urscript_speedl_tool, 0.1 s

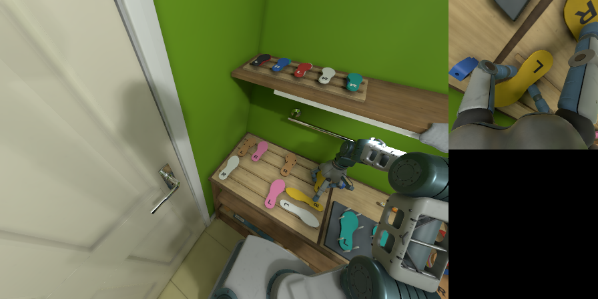R 504 710 368, 0 100 0, -80 0 60, 37, tips 0 -29 156, 121 0 141, 0 27 156, -121 0 141. Base. Camera 1495, 0 77 64, 100 0 0

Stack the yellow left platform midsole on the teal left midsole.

speedl(in_tool([0.000, 0.000, 0.000, 0.00, 0.00, 0.00]), a=5)
rq_move(223)
set_thumb([0.000, 0.000, 0.000])
set_index([-0.021, 0.000, 0.014])
set_middle([0.000, 0.000, 0.000])
set_ring([0.021, 0.000, 0.014])
set_base([0.000, 0.000, 0.00])
